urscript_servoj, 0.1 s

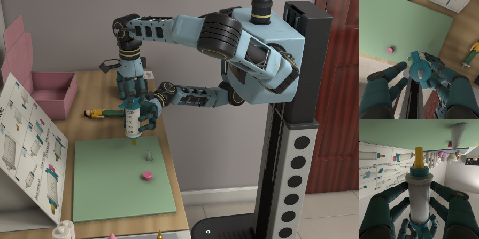R joints -8 -8 -24 112 -124 39 28, 468 98 122, 58 82 0, -82 58 0, 36, tips 19 -25 130, 19 26 131, -19 26 131, -19 -25 131. L joints 130 27 -122 94 126 -78 159, 474 109 214, -1 -2 -100, 28 -96 1, 46, tips 18 31 131, 19 -31 131, -19 -31 131, -19 31 131. Torso joints 681. Base. Camera 564 1358 851, -16 -85 -50, -98 18 2
servoj([-0.1345, -0.1342, -0.4140, 1.9524, -2.1569, 0.6779, 0.4971]) # right
rq_move(174) # right
set_thumb([0.019, -0.025, 0.130]) # right
set_index([0.019, 0.026, 0.131]) # right
set_middle([-0.019, 0.026, 0.131]) # right
set_ring([-0.019, -0.025, 0.131]) # right
servoj([2.2663, 0.4746, -2.1303, 1.6445, 2.1936, -1.3593, 2.7813]) # left
rq_move(150) # left
set_thumb([0.018, 0.031, 0.131]) # left
set_index([0.019, -0.031, 0.131]) # left
set_middle([-0.019, -0.031, 0.131]) # left
set_ring([-0.019, 0.031, 0.131]) # left
set_torso([0.681])
set_base([0.000, 0.000, 0.0000])

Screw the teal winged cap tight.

rq_move(207) # right
set_thumb([0.019, 0.002, 0.120]) # right
set_index([0.017, -0.019, 0.106]) # right
set_middle([-0.021, -0.018, 0.103]) # right
set_ring([-0.021, 0.018, 0.106]) # right
servoj([2.2440, 0.4766, -2.1410, 1.6622, 2.1721, -1.3286, 2.7903]) # left
rq_move(151) # left
set_ring([-0.019, 0.030, 0.131]) # left
set_base([0.000, 0.000, -0.0004])
